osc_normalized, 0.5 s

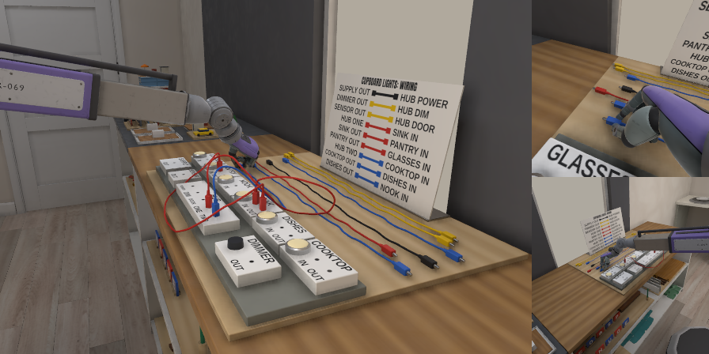R 812 118 867, 0 49 -87, 98 -18 -10, 0, tips 16 42 121, 16 64 122, 6 36 84, -9 31 75, -17 31 66. Base. Camera 224 -963 1212, 51 81 -30, 84 -54 -1

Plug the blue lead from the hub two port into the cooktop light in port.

[-0.010, -0.032, 0.428, -0.013, 0.007, 0.000, 0.99, -0.006, -0.050, 0.025, -0.002, 0.059, 0.014, 0.000, -0.005, -0.013, 0.002, -0.009, -0.032, 0.000, -0.001, -0.025, 0.000, 0.000, 0.000]
